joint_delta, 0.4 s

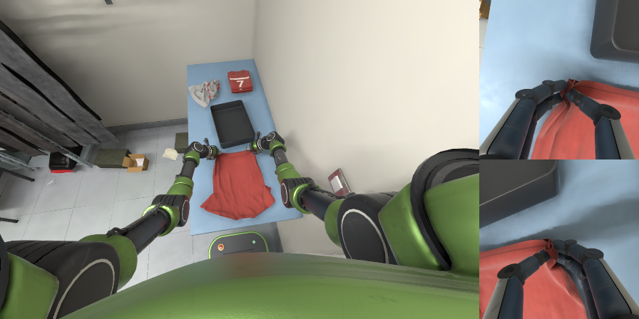R joints 4 20 51 -131 61 -114, 637 -183 883, 31 0 -95, -13 -99 -5, 0, tips 0 -15 143, 12 -2 144, -12 -3 145. L joints -9 21 50 48 -51 77, 635 78 882, 31 0 -95, 15 -99 4, 0, tips 0 15 143, 12 3 143, -12 2 145. Torso joints 836. Base. Head -8 62. Camera 98 -10 1823, 46 -7 -88, -14 -99 0

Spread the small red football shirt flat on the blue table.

R500521452506491469500t500524488i500484491m500481489 L502521452513507462500t500475487i500516490m500519488 B500500500
